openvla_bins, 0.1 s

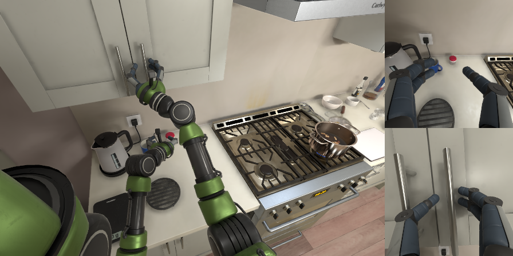R -163 -209 629, -31 -85 43, 94 -22 25, 35, tips 0 -27 145, 12 26 147, -12 24 146. L -135 50 825, -17 -28 95, 98 -13 14, 53, tips 0 35 145, 12 -35 147, -12 -35 147. Camera 914, 0 -75 -66

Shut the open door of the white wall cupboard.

128 128 128 128 128 128 76 128 128 128 128 128 128 128 128 128 128 128 128 128 128 128 109 128 128 128 128 128 128 128 128 128
